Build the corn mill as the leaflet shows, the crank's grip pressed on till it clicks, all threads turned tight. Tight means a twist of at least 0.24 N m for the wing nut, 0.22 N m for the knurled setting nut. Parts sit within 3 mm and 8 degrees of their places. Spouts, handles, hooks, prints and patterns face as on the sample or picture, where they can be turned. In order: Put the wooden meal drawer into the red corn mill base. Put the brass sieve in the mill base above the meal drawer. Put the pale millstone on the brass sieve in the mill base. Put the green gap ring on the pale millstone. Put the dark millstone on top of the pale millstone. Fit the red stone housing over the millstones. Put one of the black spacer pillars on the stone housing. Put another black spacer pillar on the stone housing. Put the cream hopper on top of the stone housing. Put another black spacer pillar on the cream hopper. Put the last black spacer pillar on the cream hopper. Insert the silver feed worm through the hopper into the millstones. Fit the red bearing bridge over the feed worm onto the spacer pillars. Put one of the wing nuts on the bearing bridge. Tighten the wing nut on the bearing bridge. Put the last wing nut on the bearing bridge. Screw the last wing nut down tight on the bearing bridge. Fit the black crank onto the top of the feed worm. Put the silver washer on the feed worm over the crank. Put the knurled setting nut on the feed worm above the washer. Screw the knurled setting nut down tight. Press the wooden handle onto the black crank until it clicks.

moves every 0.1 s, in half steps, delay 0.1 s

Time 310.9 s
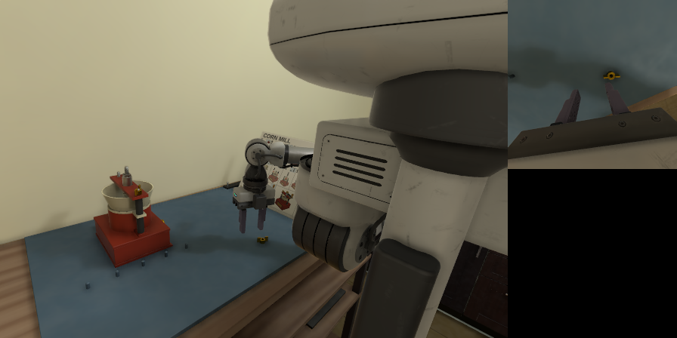C517 R510599416499600500590501544047e600542403

R540512522500496498500
R520506512
R510502506500498500500
hold
R500500500
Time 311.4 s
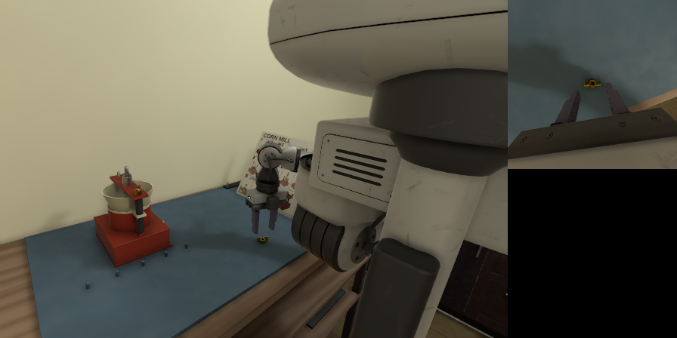C517 R515600419499600500589501546047e604545399

hold
hold
R500514500500512500500
R500528498500522500500
R498540498500526500500
R498542500500522500500
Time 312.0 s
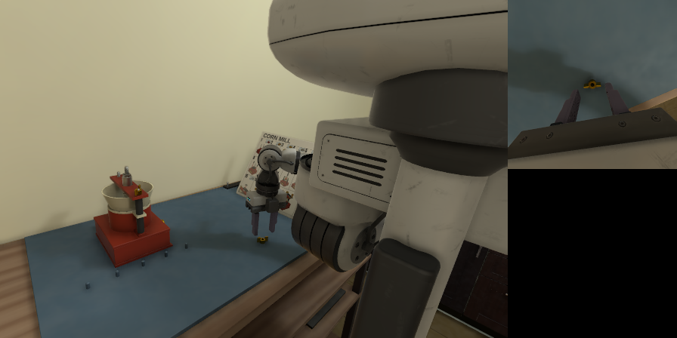C517 R515604419499600500593501537047e604546399

R500536500
R500522500
R500510500
hold
hold
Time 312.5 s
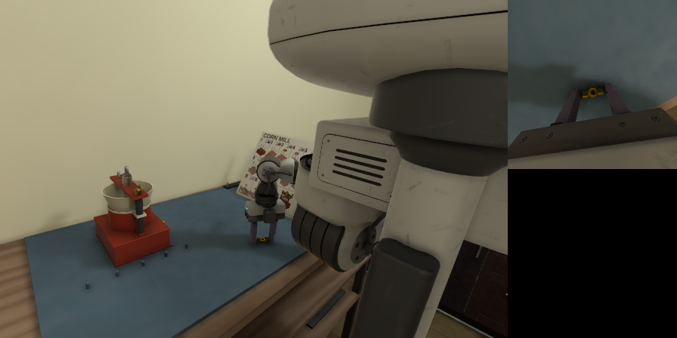C517 R515610419499600500595501530047e604549399

hold
R500500500500502500460
R500500500500502500460
R500500500500500500460
hold
hold
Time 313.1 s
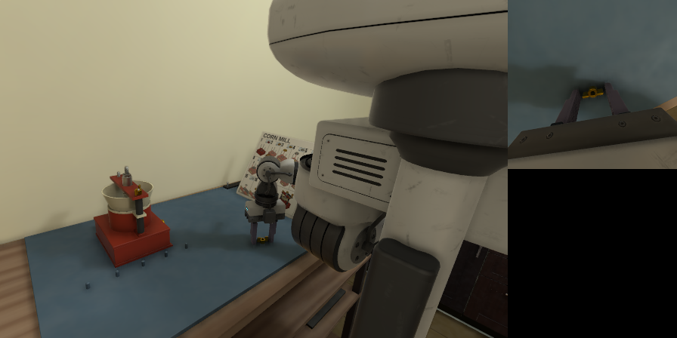C517 R515610419499600500595501530034e604549399

R500500500500500500466
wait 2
R500494500
R500484500
R500476500
R500470498
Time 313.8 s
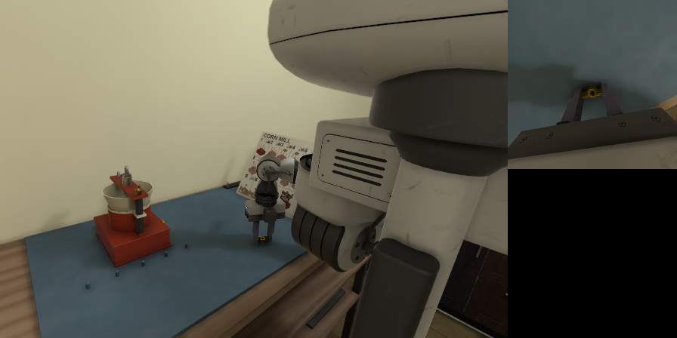C517 R515608419499600500595501530034e604547399

R500474500
R500484500
hold
hold
hold
R488486500500492500500
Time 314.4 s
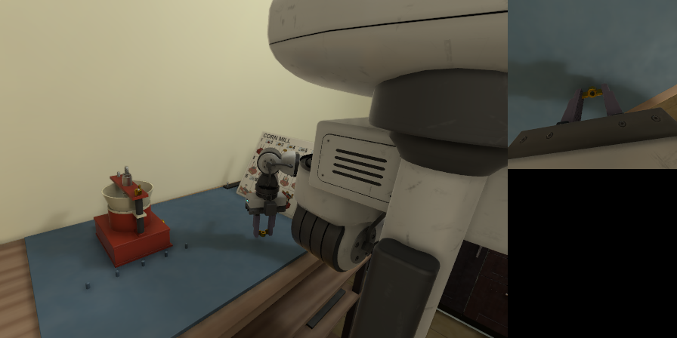C517 R515604419499600500595501530034e604545399

R474470502500484500500
R458452502500472500500
R446440504500462500500
R436428506500448500500
R430420506500440500500e430474554
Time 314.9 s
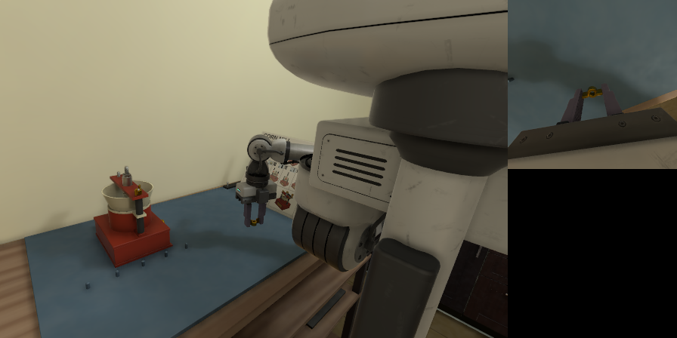C517 R504592419499600500584500555034e594539408

R428420504500434500500e428472550
R430422504500432500500e428468544
R432424504500430500500e432440530
R432426504500428500500e432444526
R430430506500428500500e428458526
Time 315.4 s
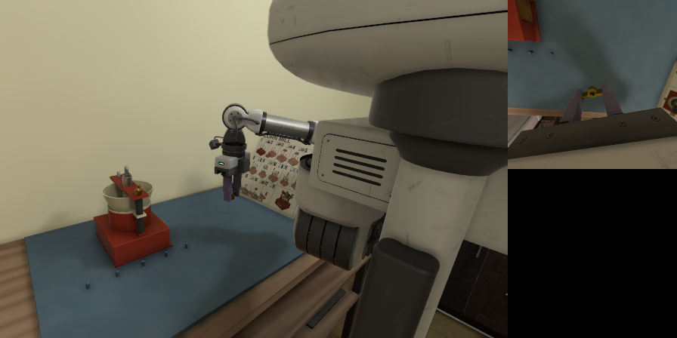C517 R487572420500600500538500592034e576528418

R428438506500428500500e426462522
R424446506500428500500e424456516
R420452506500426502500e418470518
R414460506500426502500e410490522
R412470506500428500500
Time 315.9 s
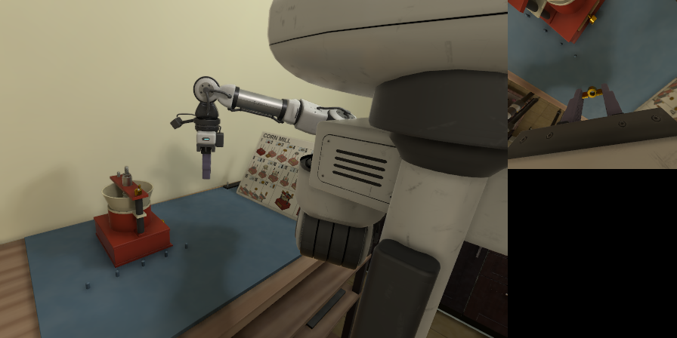C517 R467558421499600500475500597034e555521423

R408480506500428500500
R406486508500428500500
R402494508500428500500
R400500508500428500500e406486494
R396502506500430502500e404480486
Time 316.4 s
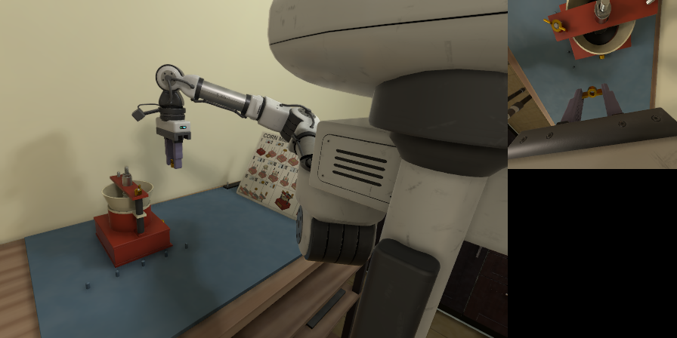C517 R443555423500600499423501564034e530521425

R394498508502432502500e400494484
R390502508502434502500e390508480
R388506508500438502500e388512474
R398512508500448502500
R416516506502460502500
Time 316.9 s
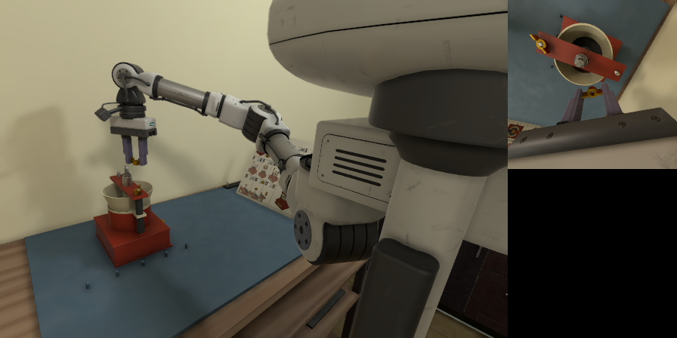C517 R416556424500600500401500515034e503522419

R442522506502476502500
R466524504
R486518504
R496510502
hold
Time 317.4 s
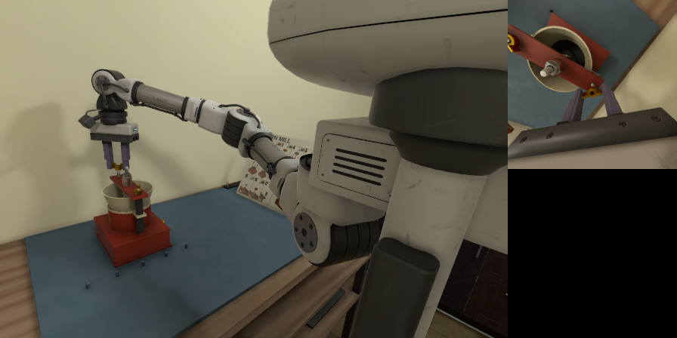C517 R407560425499600500400499504034e495524416

R500500500
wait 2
R500502500
R500504500
R500508500
R500510500
R500512500
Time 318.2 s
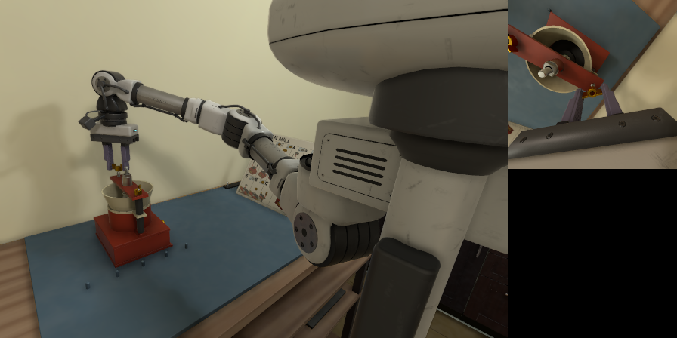C517 R407561425499600500400499504034e495525416

R500510500
R500510500
R500510500
R500510500
hold
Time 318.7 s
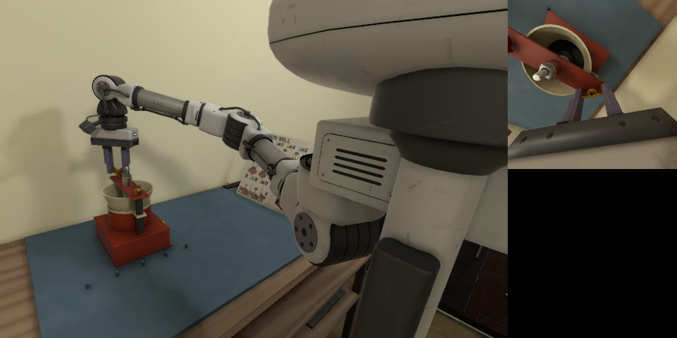C517 R407564425499600500400499504034e495526416

hold
hold
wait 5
R500500500500530500500
R500500500500564500500
R500500500500592500500
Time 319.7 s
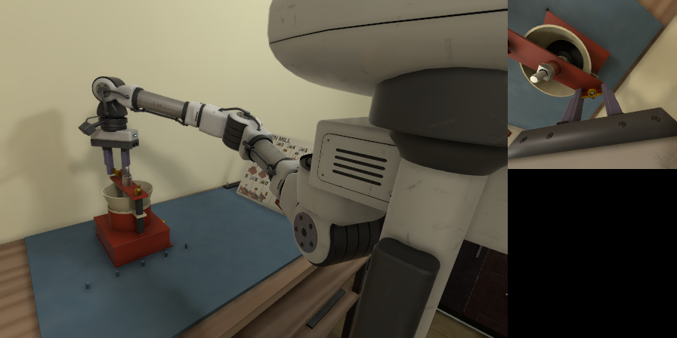C517 R407564425499600500401499517034e495526416

R500500500500602500500
R500500500500598500500
R500500500500582500500
R500500500500550500500
hold
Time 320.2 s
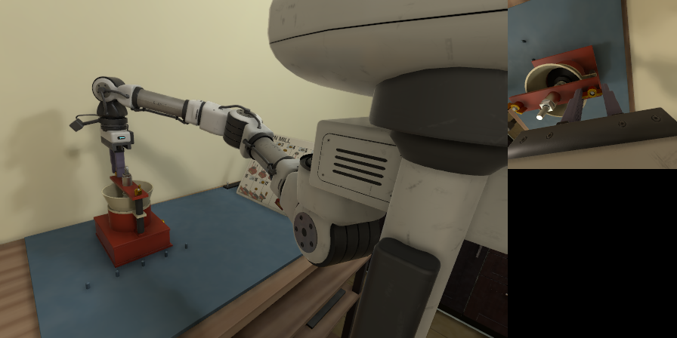C517 R407564425499600500441499581034e496524416

hold
R500500500500500500500
hold
hold
R500500500500500500510
R500500500500500500506
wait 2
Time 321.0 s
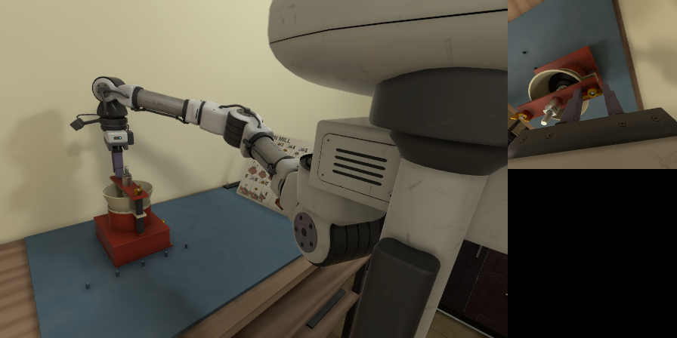C517 R407564425499600500445499583044e496524416

R490496494
R474488482
R462484484
R462488500
R472494524
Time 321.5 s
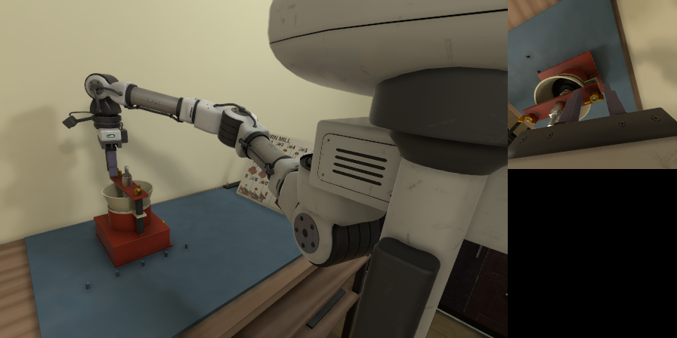C517 R402562422499600500445499583040e489523412

R484498538
R496498542500496500500
R508500540502488500500
R520500534502482500500
R530500524500478500500
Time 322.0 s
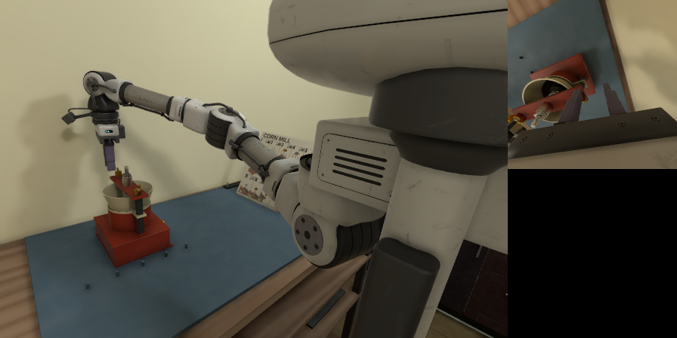C517 R400561431499600501440499580040e486524410

R536500516500478500500
R534500496500478500500
R522500478500478500500
R508500464500478500500
R490500458500478500500
